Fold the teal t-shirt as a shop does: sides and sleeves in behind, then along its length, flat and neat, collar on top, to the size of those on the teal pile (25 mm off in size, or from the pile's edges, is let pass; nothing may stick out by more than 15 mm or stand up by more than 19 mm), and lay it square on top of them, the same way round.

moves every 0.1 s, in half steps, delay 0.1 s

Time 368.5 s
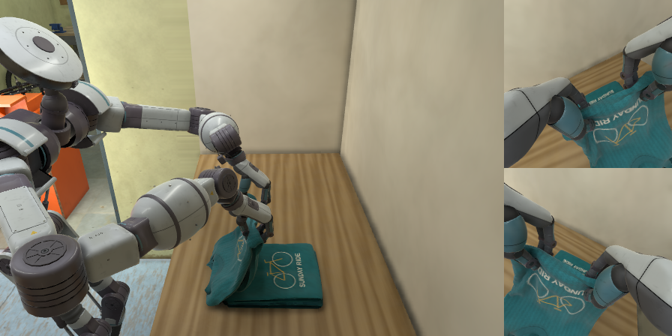C529 R496691484486597518599513505005t517548652i531573654m506575655e404631382 L496690519486597482401487506002t525451651i531427654m506429654e439658637

R530520501501502506500 L530522501501500506500
R528520499499502506500 L526520499501500506500
R526520499498500504500 L524518499498500504500
R522518500500500504500 L522518502498500504500
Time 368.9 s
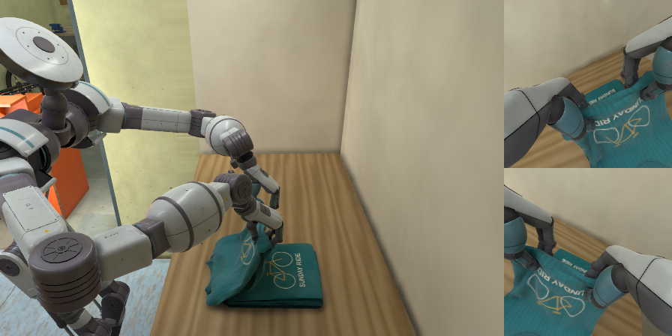C529 R502696484481596518598519505005t517548652i531572654m506575655e409633386 L502695519481596482402481506002t525451651i531427654m506429654e440660635

R520516500500500504500 L520518502500500504500
R520514500500500504500 L518514500500500504500
R516514500 L516512500
R508508499 L510506499
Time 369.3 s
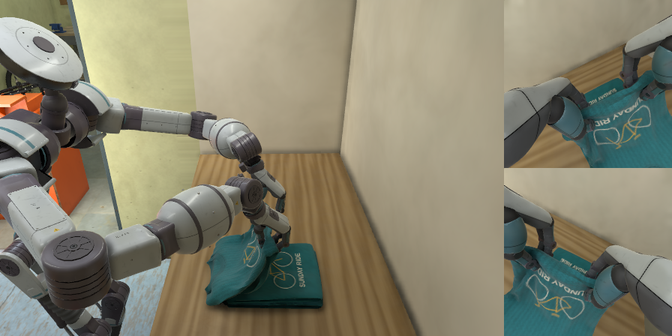C529 R507699484478596519597522505005t517548652i531572654m506575655e412634389 L507698519477596482403478506002t525451652i531427654m506429654e441661633

R502502500498500500500
hold
hold
hold
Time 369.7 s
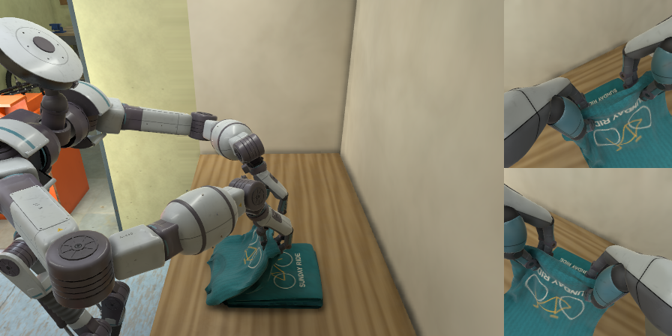C529 R507700484477596518597522505005t517548652i531572654m506575655e412634390 L507699519477596482403478506002t525451652i531427654m506429654e441661632

hold
hold
L500502502500500502500
hold
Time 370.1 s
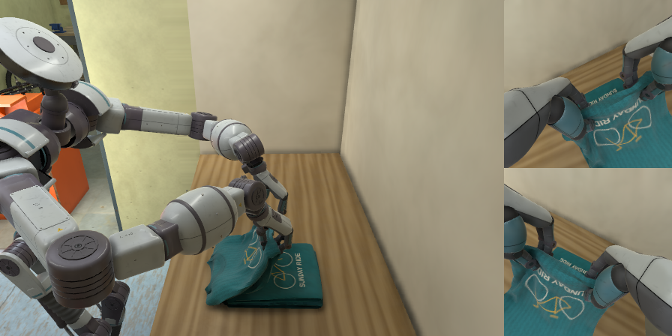C529 R507700484477596518597522505005t517548652i531572654m506575655e412634390 L507699519477596482403478506002t525451652i531427654m506429654e441661632

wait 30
L502500500
R506504499500500502500 L508502499
R514508499500500504500e509496509 L512506499500500502500
R520512498501500506500 L518512500500500504500
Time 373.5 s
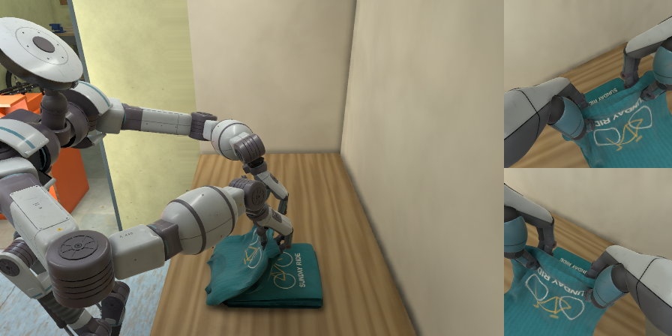C529 R508701484476595518597523505005t517548652i531572654m506575655e413634391 L508699519477596482403477506002t525451652i531427654m506429654e441661631

R522514498 L522516502501500506500
R524520499501502506500 L524518499499498506500
R526518499499500506500 L526518497499500506500e508498485
R528520499499500506500 L528520499501500506500
